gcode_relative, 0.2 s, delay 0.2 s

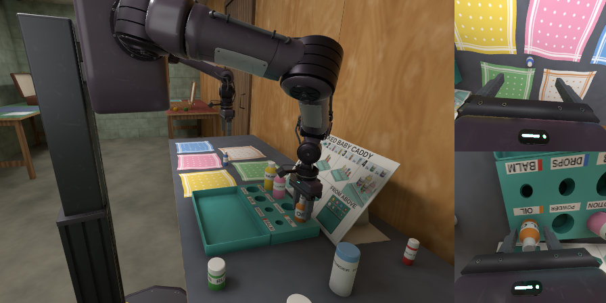R 513 -221 72, 0 0 -100, 18 98 0, 54. L 532 400 202, 0 0 -100, 19 98 0, 110. Base. Camera 2 -699 493, 42 85 -32, 90 -44 1

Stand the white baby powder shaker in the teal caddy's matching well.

T1 G91 G1 X-1.2 Y-2.6 Z36.9 A0.0 B0.0 C0.0 S57.2
